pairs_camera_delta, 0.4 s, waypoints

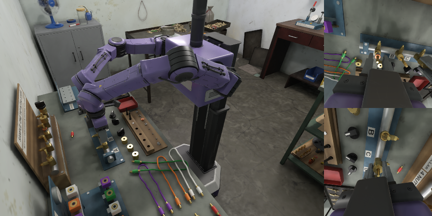R -328 52 944, 1 80 61, -62 48 -62, 27. L -249 120 822, 1 79 61, -49 -53 69, 28. Base. Camera 1548, -1 -79 -61

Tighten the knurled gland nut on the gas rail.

R: position x=+0 y=+0 z=+0 rotation rx=+0.6 ry=+46.9 rz=+35.9 grip=-27 | L: position x=+47 y=-38 z=-17 rotation rx=+0.0 ry=+5.6 rz=+4.4 grip=-7
